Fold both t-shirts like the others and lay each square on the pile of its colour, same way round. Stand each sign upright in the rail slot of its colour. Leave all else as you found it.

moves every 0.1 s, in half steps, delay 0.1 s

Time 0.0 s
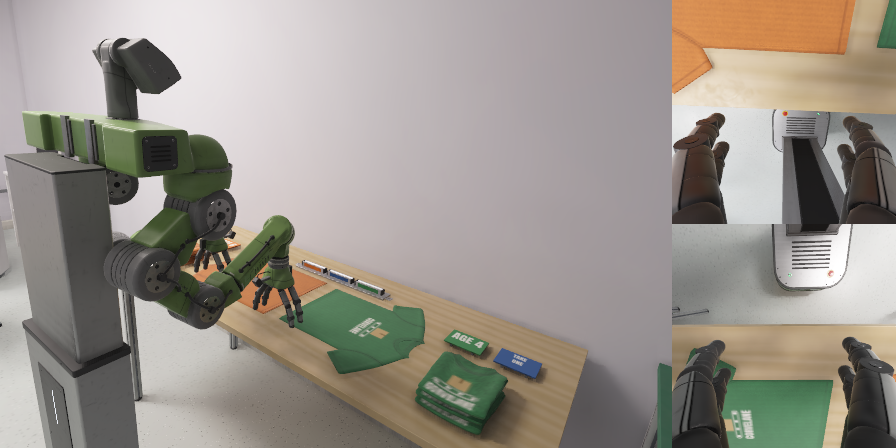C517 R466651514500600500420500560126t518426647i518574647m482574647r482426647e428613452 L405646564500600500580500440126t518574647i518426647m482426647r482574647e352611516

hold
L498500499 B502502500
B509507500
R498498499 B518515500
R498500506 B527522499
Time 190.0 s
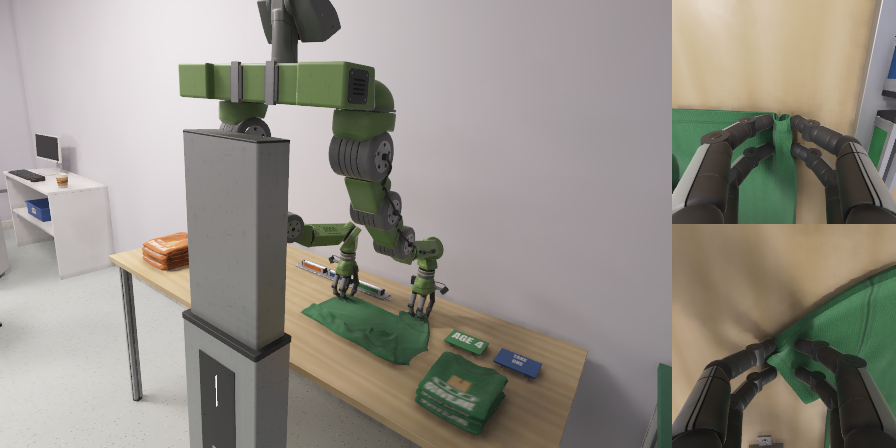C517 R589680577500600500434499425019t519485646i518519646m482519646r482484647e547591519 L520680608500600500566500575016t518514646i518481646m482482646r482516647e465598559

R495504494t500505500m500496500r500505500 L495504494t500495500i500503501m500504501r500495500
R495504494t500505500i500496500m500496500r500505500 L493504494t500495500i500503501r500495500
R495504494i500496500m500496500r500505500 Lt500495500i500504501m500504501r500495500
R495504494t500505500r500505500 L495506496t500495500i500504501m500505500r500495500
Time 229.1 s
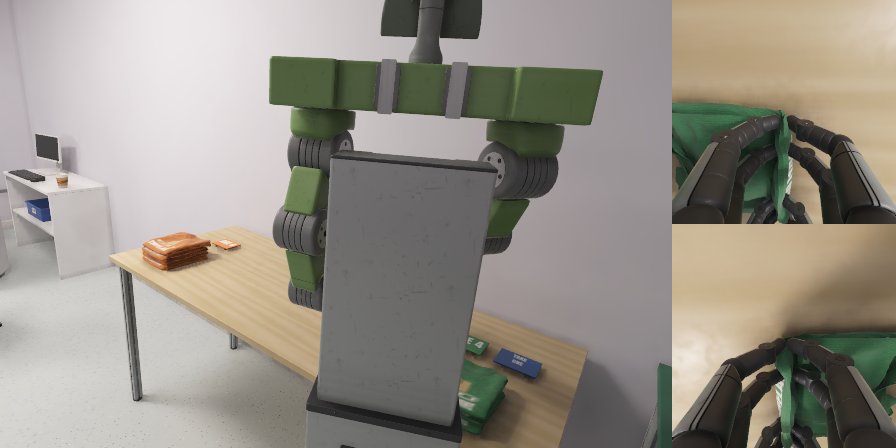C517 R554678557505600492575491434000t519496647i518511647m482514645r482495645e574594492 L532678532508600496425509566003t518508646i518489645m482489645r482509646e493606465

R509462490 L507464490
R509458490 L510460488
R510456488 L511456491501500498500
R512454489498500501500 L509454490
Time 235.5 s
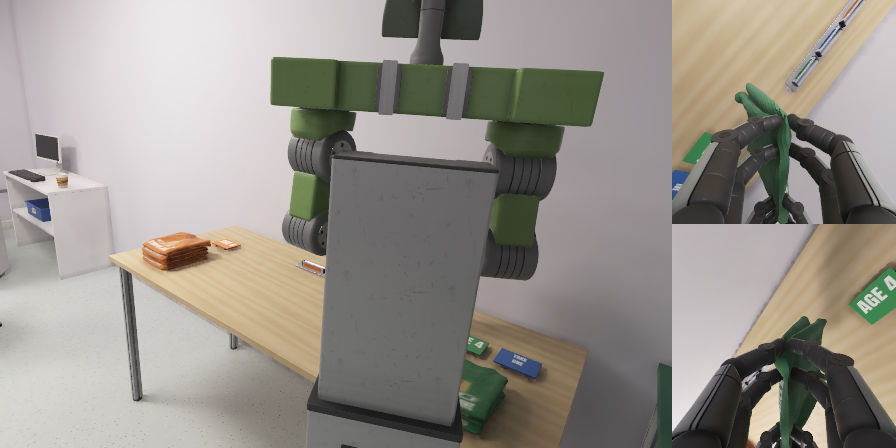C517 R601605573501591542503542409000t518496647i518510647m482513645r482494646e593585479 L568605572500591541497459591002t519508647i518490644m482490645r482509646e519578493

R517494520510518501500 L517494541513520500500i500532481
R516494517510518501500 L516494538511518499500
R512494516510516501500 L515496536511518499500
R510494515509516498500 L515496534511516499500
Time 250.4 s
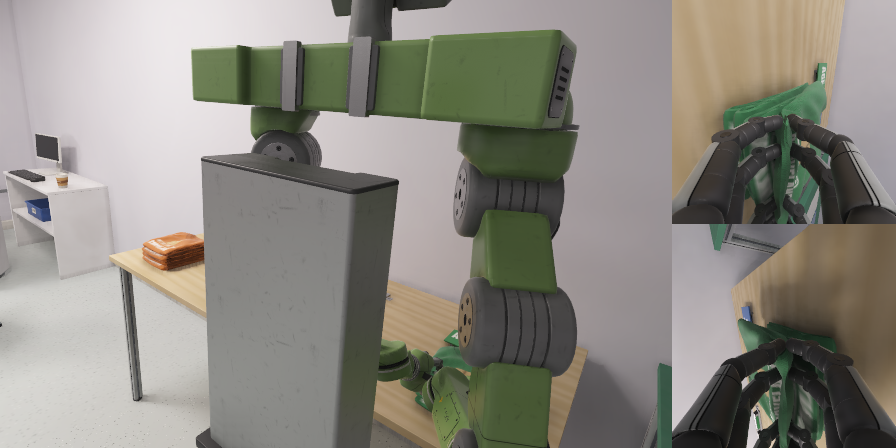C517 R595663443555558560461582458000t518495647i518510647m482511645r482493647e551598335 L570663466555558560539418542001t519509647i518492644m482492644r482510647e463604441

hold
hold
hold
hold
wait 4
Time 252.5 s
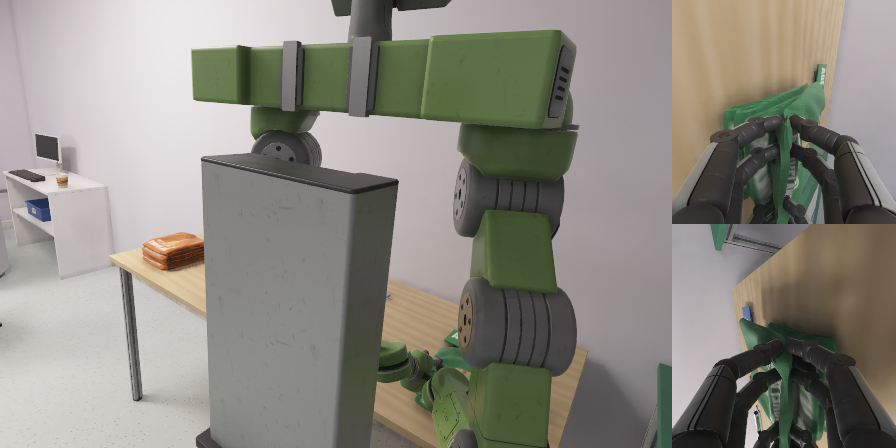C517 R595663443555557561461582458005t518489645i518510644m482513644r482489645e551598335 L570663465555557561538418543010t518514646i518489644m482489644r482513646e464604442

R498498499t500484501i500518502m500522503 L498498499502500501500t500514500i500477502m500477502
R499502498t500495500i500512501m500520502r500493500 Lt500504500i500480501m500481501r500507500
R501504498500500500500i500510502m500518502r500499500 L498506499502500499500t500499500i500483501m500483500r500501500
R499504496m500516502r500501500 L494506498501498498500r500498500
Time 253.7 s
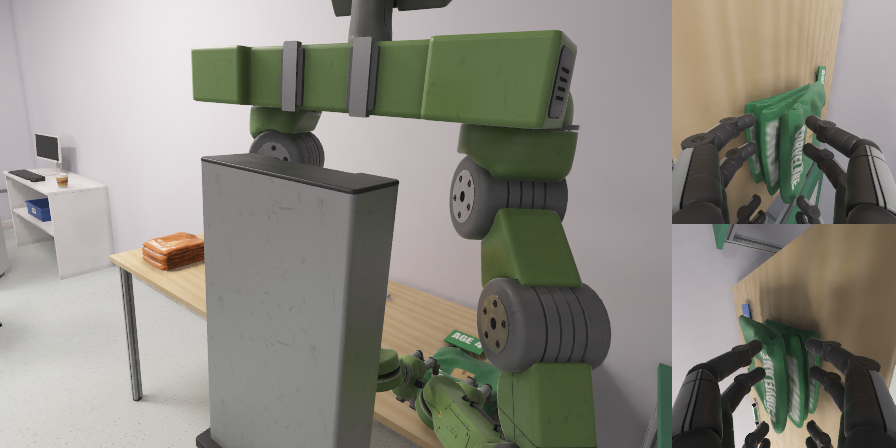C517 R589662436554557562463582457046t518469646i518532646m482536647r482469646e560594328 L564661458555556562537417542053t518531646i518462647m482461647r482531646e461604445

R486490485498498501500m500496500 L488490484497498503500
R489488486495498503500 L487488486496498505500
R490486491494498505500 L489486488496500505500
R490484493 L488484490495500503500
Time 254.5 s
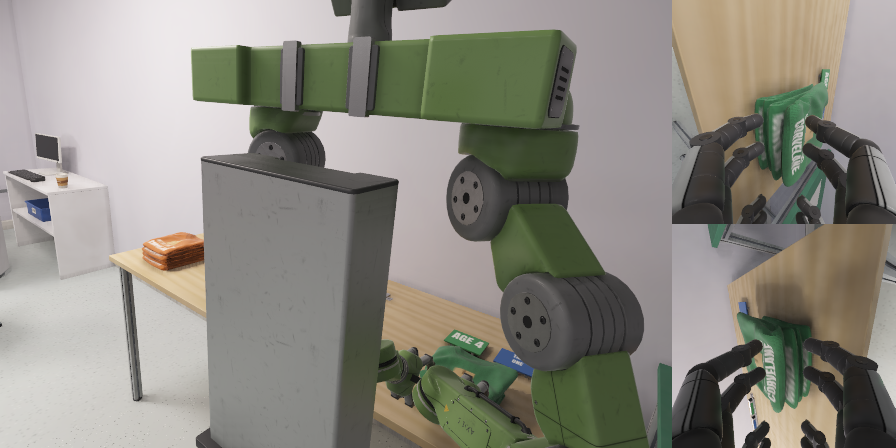C517 R584656432551561560461579453045t518469646i518530647m482531646r482470646e571590325 L559656453551561560539421547046t518531646i518469647m482469647r482531646e459602448

hold
R499498502
hold
hold
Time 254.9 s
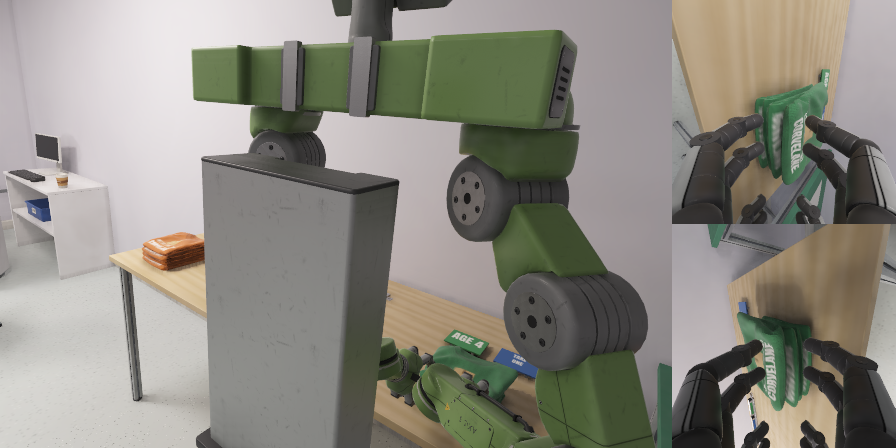C517 R584656431551561560461579453045t518469646i518530647m482530646r482470646e572589325 L559655452551562560540421547046t518531646i518469647m482469647r482531646e459601448

hold
hold
L499502502
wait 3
R503494503495498503500t500494500i500507500m500506500r500494500 L498492508499502504500t500506500i500495500m500495500r500506500
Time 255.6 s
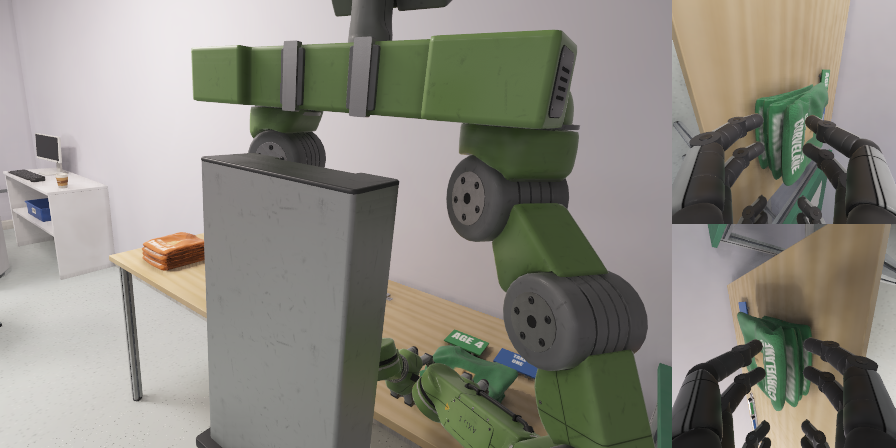C517 R584656431551561560461579453045t518469646i518530647m482530646r482470646e572589325 L559656453551562560540421547046t518531646i518469647m482469647r482531646e459601448

R506484508491494503500t500489500i500512500m500512500r500488500 L496482513498504508500t500511500i500489500m500489500r500512500
R507478511489494503500t500484500i500517500m500517500r500483500 L493478517497504510500t500516500i500484500m500484500r500517500
R507474512489494503500t500483500i500518500m500518500r500482500 L492476519499506510500t500517500i500482499m500482499r500518500
R510474515489492503500t500482500i500519500m500519500r500481500 L493476523499506512500t500518500i500481499m500481499r500518500
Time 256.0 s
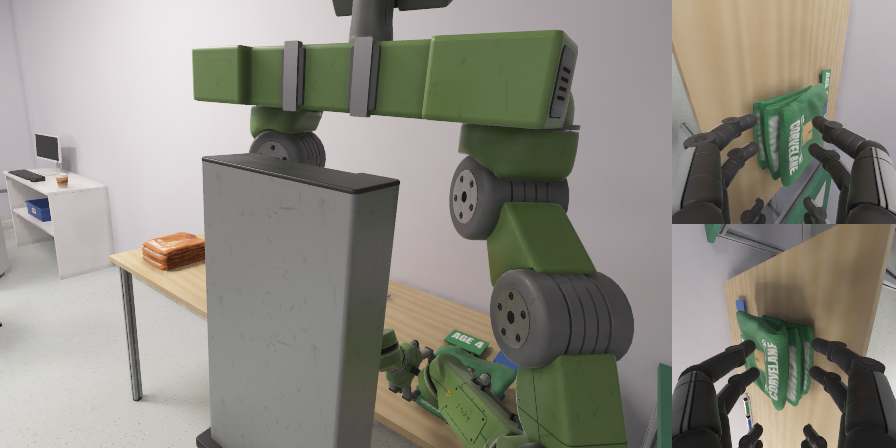C517 R585653433548566558461575447066t518459646i518541647m482541647r482459647e562589323 L558653455549565558545424547066t518541646i518460647m482460647r482541647e457600448

R512474516488492505500t500483501i500518500m500519500r500481500e430512519 L495474524498508514500t500518500i500481500m500481500r500518500
R514474517486492504500t500482501i500518500m500519500r500481500e438518526 L497472524498508514500t500518500i500481500m500481500r500519500e487484486
R515474519486490504500t500486500i500516499m500516499r500484499 L495474525498508514500t500514500i500484500m500484500r500517500
R517474522484490506500 L496474528498508514500
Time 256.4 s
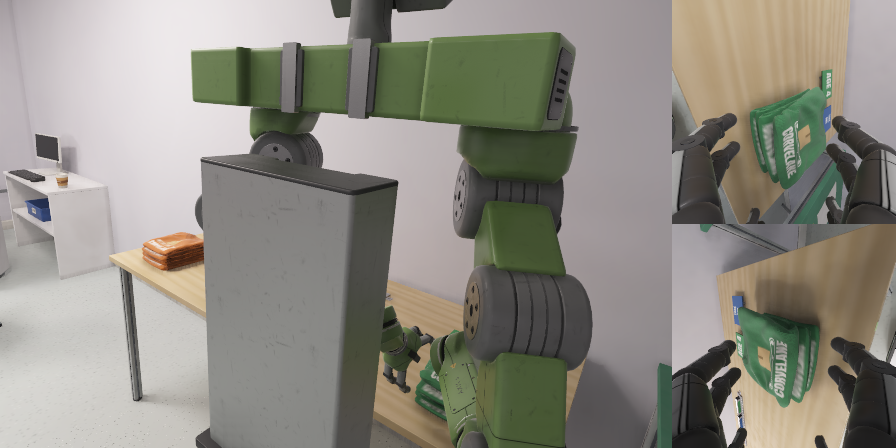C517 R588648436543572554462569439112t518436647i518564647m482564647r482436647e548591327 L557648459546570555555429545113t518565647i518436647m482436647r482564647e454598445

R518478522484490506500t500495499m500504500r500496500 L495478530497508516500
R520480525482490505500 L497480532497508518500t500502500
R522484525482490505500t500499500 L497482532497510518500
R524486526482488505500 L499488533497512518500
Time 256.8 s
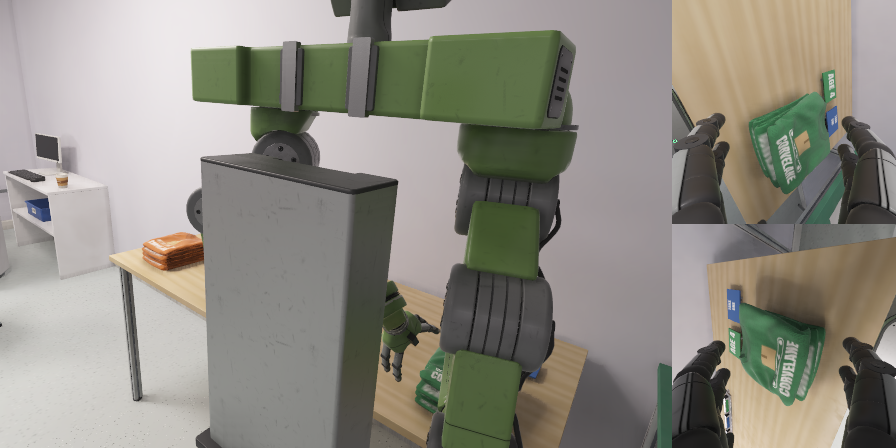C517 R591643440537579548464560429126t518426646i518574646m482574646r482426646e542596338 L556643465540577550565438543126t518573647i518426647m482426647r482575647e454595441

R527490527480484504500 L500494535497514518500
R533492529479480502500 L501496538497520518500
R540494528479474502500 L503498540497524518500
R546496528479472502500 L503500545497528518500
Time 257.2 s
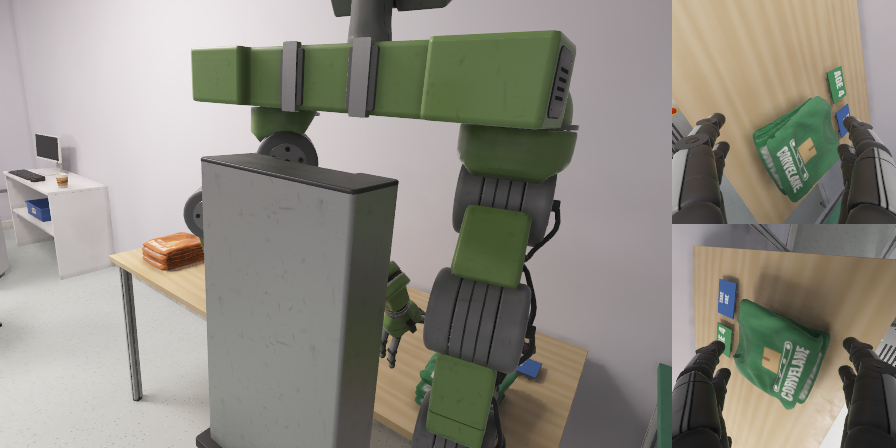C517 R597641446529587540472548417126t518426647i518574646m482574647r482426647e544601353 L555641473535583544577448536126t518574647i518426647m482426647r482575647e457594436

R552496528477470501500 L505500547494528519500
R557496525477470501500 L506502550494530519500
R560496524477470501500 L507502552494530519500
R559498520477470501500 L507502552495530517500
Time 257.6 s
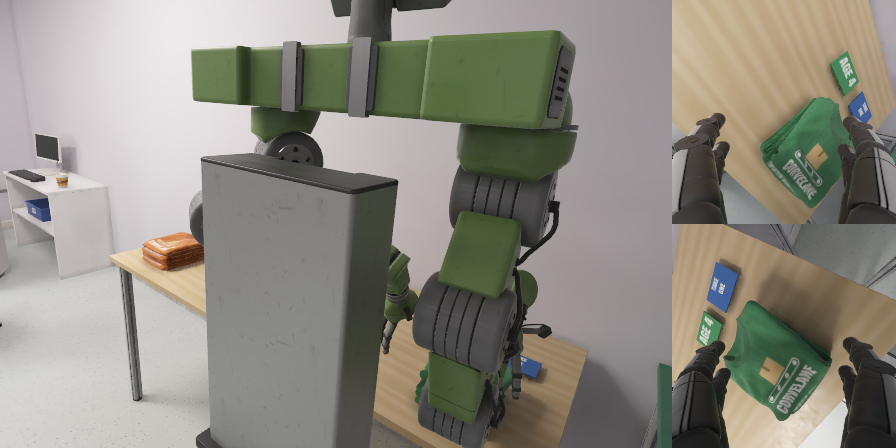C517 R607641451520593531490533406126t518426647i518574646m482574647r482426647e552603371 L556642483531589533590461521126t518574647i518426647m482426647r482575647e466594433

R556498516477468500500 L509502553497530518500
R553498510481468501500 L510502551496530520500
R553500503485468502500 L511502549496530520500
R556504496487466500500 L509504547494530519500
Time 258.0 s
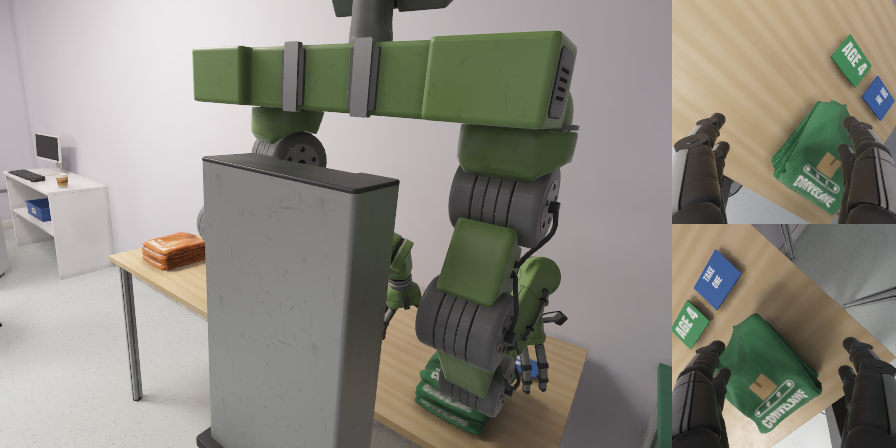C517 R619641455513597520512518402126t518426647i518574646m482574647r482426647e563600386 L558643494525594523597474501126t518574647i518426647m482426647r482575647e478593438

R557510492487466500500 L510504545494530519500
R557512490489466501500 L509504540496530520500
R555514489489468501500 L510506536497530518500
R549518489489468501500 L508506529495528517500
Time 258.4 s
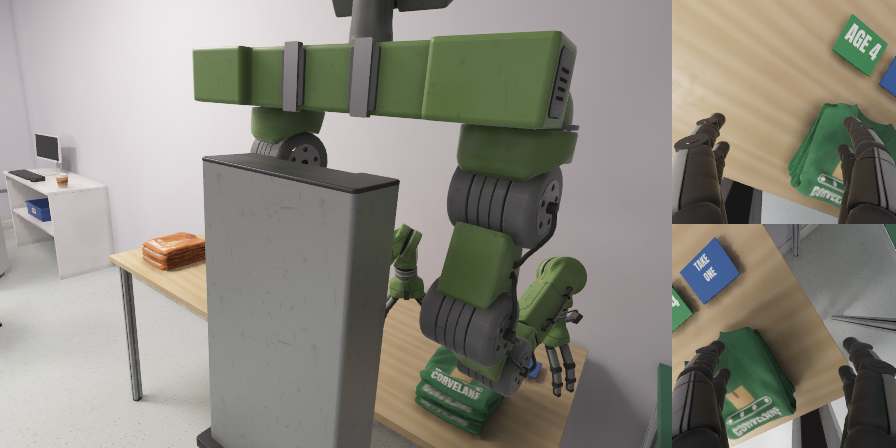C517 R632643454508599513536509407126t518426647i518574646m482574647r482426647e572597393 L560644503515598515597488480126t518574647i518426647m482426647r482575647e490590447

R542518492489468501500 L507506525495526515500
R531518495490470499500 L506512523494524513500
R521520498492472500500 L504522520493522508500
R515524500493476502500 L506530516494520507500
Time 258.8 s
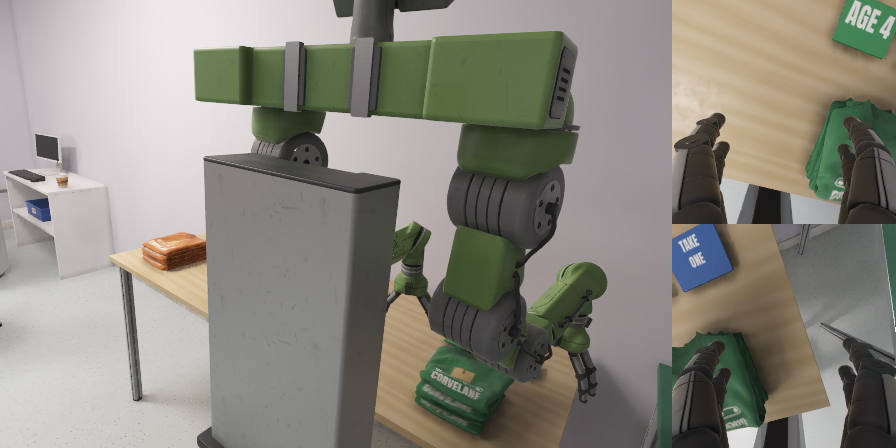C517 R641647452504600507557503418126t518426647i518574646m482574647r482426647e580594398 L562647509506599508592497461126t518574647i518426647m482426647r482575647e498587455

R512526501495480503500 L504534514494518505500
R508530500496482501500 L503536511494516505500
R506532500496482501500 L503536509494516505500
R504528501495482503500 L500532506496514505500
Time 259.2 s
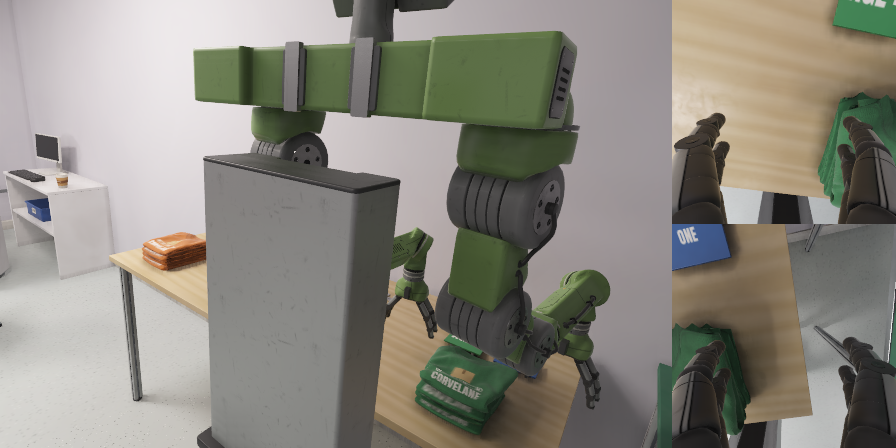C517 R644654452502600502569501428126t518426647i518574646m482574647r482426647e584593401 L563654512502600503586499449126t518574647i518426647m482426647r482575647e504587460

R502524501498484501500 L499526504497510503500
R500522500500490500500 L500524500498506499500
R498520499500494500500 L500522500501504498500
R498516499 L498520499
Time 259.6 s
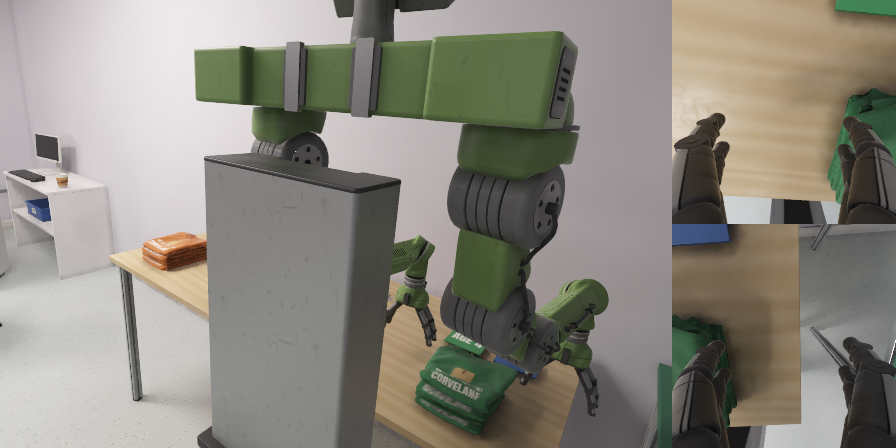C517 R645660453500600500577500436126t518426647i518574646m482574647r482426647e586594403 L564661513500600499582500442126t518574647i518426647m482426647r482575647e506587463

R496516499500498500500 L498518499500502500500
R498514499500498500500 L500516500500502500500
R498512499500498500500 L498516499
R498512499501498498500 L501514498501502498500
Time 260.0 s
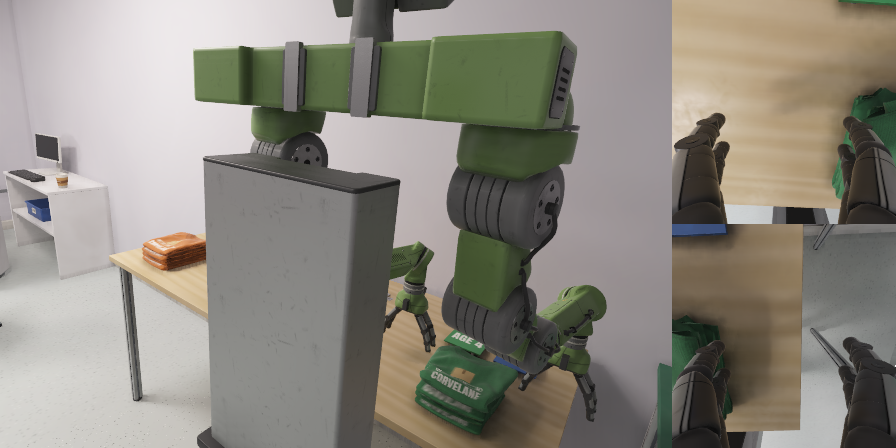C517 R645663453500600500578500437126t518426647i518574646m482574647r482426647e586594403 L564665514499600499581500441126t518574647i518426647m482426647r482575647e507588464

R498508499501498498500 L499512498
hold
hold
hold
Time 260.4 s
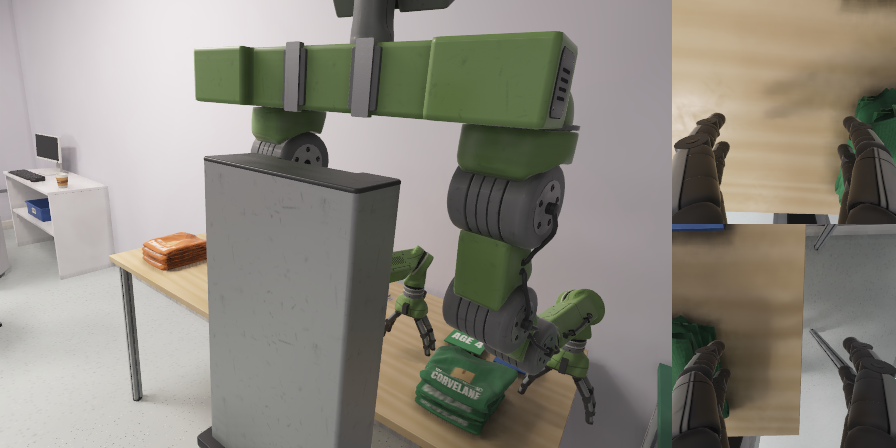C517 R645665453500600500579500438126t518426647i518574646m482574647r482426647e586595403 L564668513500600500580500440126t518574647i518426647m482426647r482575647e507589464

R498500499
hold
L499498498
hold
hold
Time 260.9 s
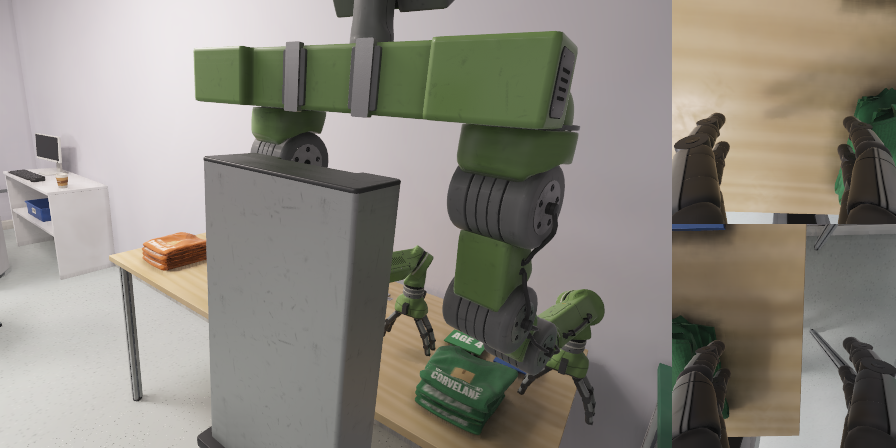C517 R645666453500600500579500438126t518426647i518574646m482574647r482426647e586595403 L564667513500600500580500440126t518574647i518426647m482426647r482575647e507589464

hold
R496498501 L499498498
R493500502 L501498496
R490500505 L504498495
R488500505 L506500495
R488500507 L506500493
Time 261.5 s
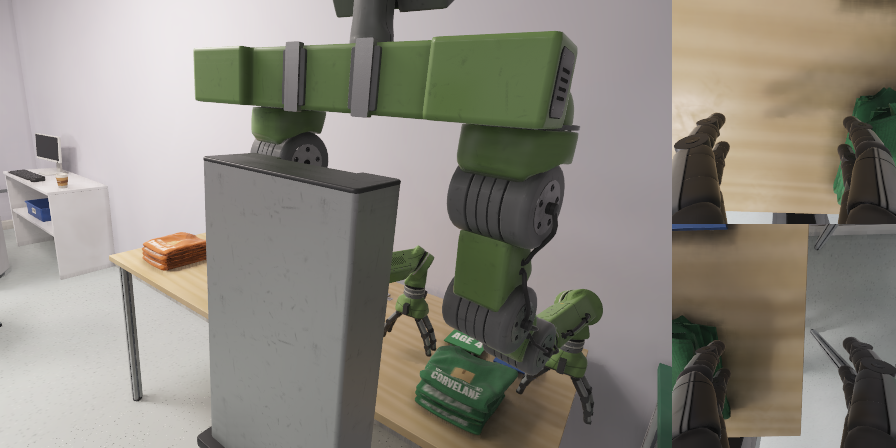C517 R644666454500600500579500438126t518426647i518574646m482574647r482426647e586595403 L565667513500600500580500440126t518574647i518426647m482426647r482575647e507589463

R488502507 L504500493
R488502507 L505500491
R488502507 L507500492
R488500507 L507500492
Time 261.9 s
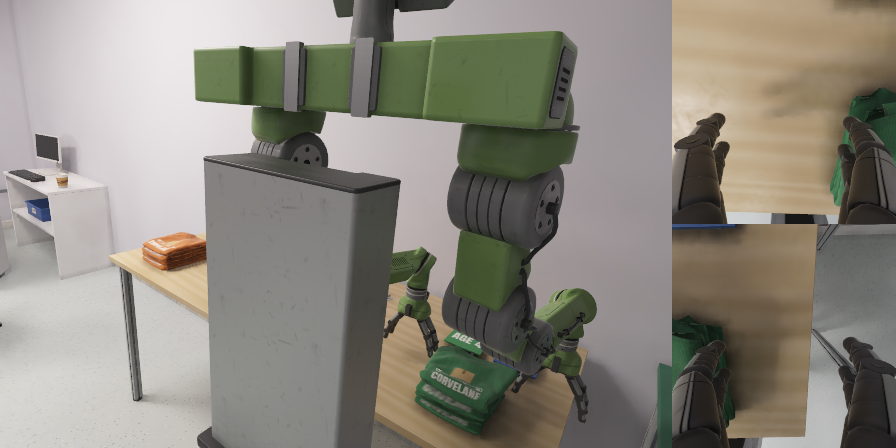C517 R642666455500600500579500438126t518426647i518574646m482574647r482426647e585595404 L566668512500600500580500440126t518574647i518426647m482426647r482575647e508589463

R488500507 L506500493
R488500507 L506500493
R488502507 L504498495
R490500505 L504498495
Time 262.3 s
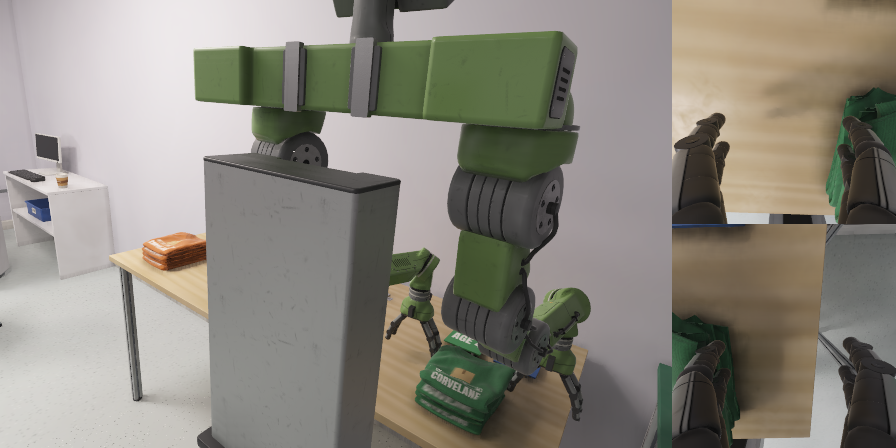C517 R640667457500600500579500438126t518426647i518574646m482574647r482426647e584595404 L568668510500600500580500440126t518573647i518426647m482426647r482574647e509589463

R493500504 L504498495
Lr500500499
Rt501498499 L501500496t500503499
R496498499r500498499
